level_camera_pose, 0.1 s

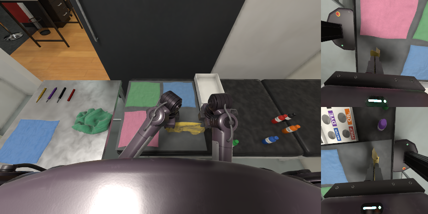R 223 570 242, 0 100 0, -1 0 -100, 3. L 40 569 245, 0 100 0, 1 0 100, 2. Base. Camera 748, 0 85 52, 100 0 0
R556642311500600500499500400003 L510642311500600500501500600002 B500500500

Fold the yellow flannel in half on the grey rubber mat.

R556642308500600500499500400005 L510642308500600500501500600000
